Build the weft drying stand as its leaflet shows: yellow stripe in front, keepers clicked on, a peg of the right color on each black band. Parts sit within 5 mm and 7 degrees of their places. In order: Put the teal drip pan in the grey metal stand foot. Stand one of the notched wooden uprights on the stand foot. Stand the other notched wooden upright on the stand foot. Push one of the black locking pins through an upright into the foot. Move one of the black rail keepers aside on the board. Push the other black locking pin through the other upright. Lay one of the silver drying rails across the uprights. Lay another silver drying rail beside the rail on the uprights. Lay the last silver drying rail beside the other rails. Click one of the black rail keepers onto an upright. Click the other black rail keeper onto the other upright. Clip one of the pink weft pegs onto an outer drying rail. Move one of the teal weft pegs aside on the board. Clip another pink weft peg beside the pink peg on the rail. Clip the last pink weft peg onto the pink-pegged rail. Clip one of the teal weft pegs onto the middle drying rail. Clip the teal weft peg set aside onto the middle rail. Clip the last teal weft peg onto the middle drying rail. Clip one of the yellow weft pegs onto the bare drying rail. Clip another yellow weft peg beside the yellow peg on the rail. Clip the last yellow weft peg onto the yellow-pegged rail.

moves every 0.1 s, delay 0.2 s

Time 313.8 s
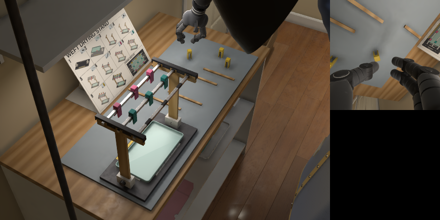C546 R528799650481596523402479508026t500475677i515524678m485524678e650698619

R501513502e497517504
hold
hold
R500498498
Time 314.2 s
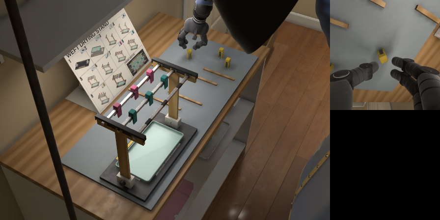C546 R531811656484595526405479520026t500475677i515524678m485524678e650706621

hold
hold
hold
hold
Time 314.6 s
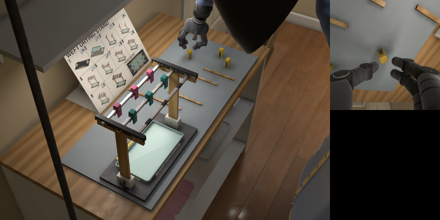C546 R531811656484595526405478520026t500475677i515524678m485524678e650706622

hold
R500497499
hold
R500497498
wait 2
R501506498500502500500
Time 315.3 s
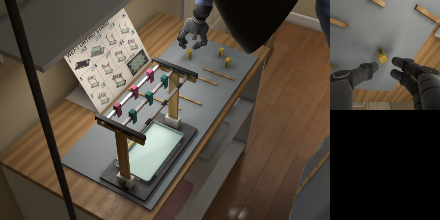C546 R531811656484595526405478520026t500475677i515524678m485524678e649706621

R502514498500503500500
R501516498
R501511499e496511502
R501505498e497510502
